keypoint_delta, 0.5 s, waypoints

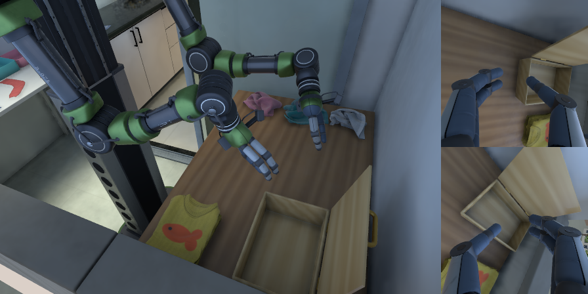R 71 514 446, 57 73 -38, 29 -61 -74, 46, tips 0 -31 145, 12 32 147, -12 32 147. L 253 572 596, 22 86 -46, -34 -37 -86, 39, tips 0 29 146, 12 -27 147, -12 -27 147. Base. Camera 813, -5 69 72, 100 7 0

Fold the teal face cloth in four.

R456526519487507516453541505t500505500i500497500m500497500 L500500500502502504499499496t500500500i500500500m500501500 B500500500
